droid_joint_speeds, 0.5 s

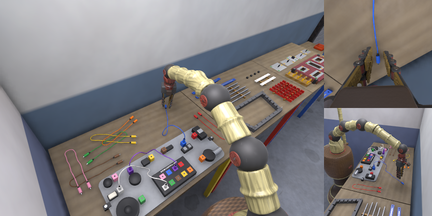R joints 1 51 13 49 -1 62 -160, 848 -14 896, 7 -2 -100, 35 94 0, 28. Torso joints 176. Base. Camera 31 411 1755, 64 -31 -70, -38 -92 6

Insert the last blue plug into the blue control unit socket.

[0.02, 0.29, -0.09, -0.26, -0.01, 0.05, -0.02, 0.79, 0.000, 0.000, 0.000, 0.000]
